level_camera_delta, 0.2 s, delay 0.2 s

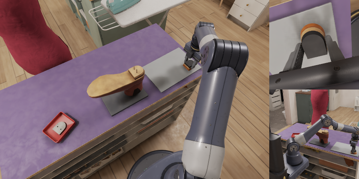R 301 695 584, -1 100 -1, 55 0 -83, 46. Base. Camera 731, -2 86 51, 100 2 0

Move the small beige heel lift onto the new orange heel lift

R500506500500500500489 B500500500
